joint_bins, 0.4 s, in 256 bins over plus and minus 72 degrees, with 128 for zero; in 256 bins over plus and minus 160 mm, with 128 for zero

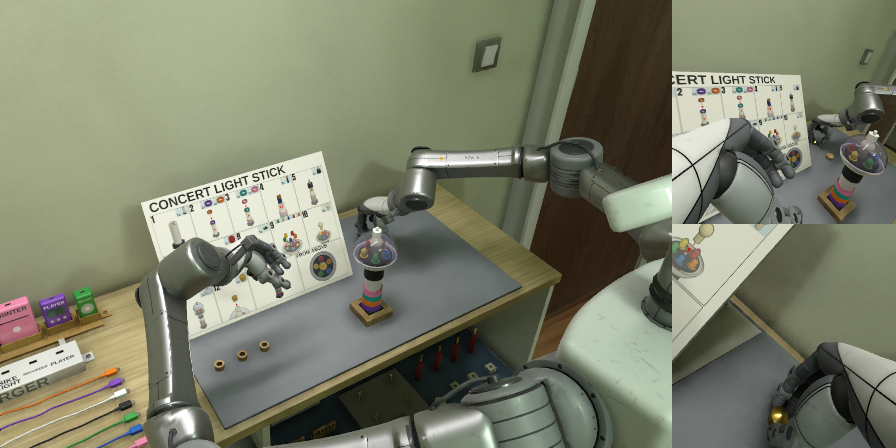R joints 75 43 -80 66 -118 45 -134, 796 -154 25, 5 0 -100, 99 10 5, 12, tips 16 35 134, 25 65 135, 7 62 135, -11 43 70. L joints 41 61 -27 86 -69 63 -172, 622 216 215, -29 -65 -71, -91 41 0, 29, tips 15 -28 134, 26 -73 135, 6 -73 135, -11 -44 71. Torso joints 648. Base. Camera -137 686 986, 64 -50 -59, -60 -80 3

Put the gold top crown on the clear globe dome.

131 131 128 135 128 133 132 0 128 129 128 128 126 127 128 126 127 128 128 126 128 128 128 128 128 128 128 72 128 128 128 128 128 128 128 128 128 128 128 128 128 128 128 128
